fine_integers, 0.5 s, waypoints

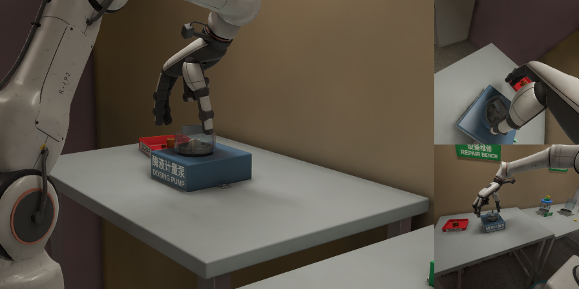R 626 265 128, -1 -1 -100, 3 100 -1, 126, tips 21 -7 177, 34 140 178, 9 140 178, -14 57 92, -30 55 83. Camera -326 -796 408, 69 69 -23, 71 -70 0
62579,26513,12780,-461,-31305,102,12634,2095,-736,17666,3397,14014,17787,872,14044,17794,-1386,5714,9244,-3023,5491,8303

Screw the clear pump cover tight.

61034,33347,12762,570,-31359,83,12640,2109,-724,17671,3391,14009,17790,867,14120,17787,-1387,5713,9388,-2964,5515,8384
